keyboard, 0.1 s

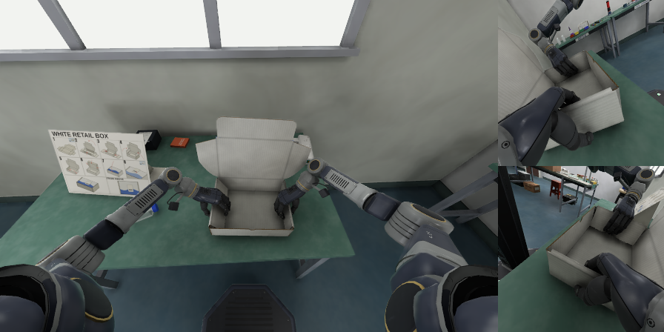R 161 660 314, 2 94 -35, -99 -2 -12, 8, tips 15 41 123, 21 64 124, 4 63 124, -12 66 121, -27 67 109. L -128 642 312, 18 96 -20, -98 16 -10, 50, tips 15 -14 124, 21 -79 125, 4 -80 125, -13 -81 122, -28 -82 109. Base. Head 0 48. Camera 1452, 0 74 67, 100 0 0

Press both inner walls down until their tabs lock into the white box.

R> x8 index 0 -1 0 middle 1 -1 0 L> d2 r7 s1 i3 l2 z11 middle 0 1 0
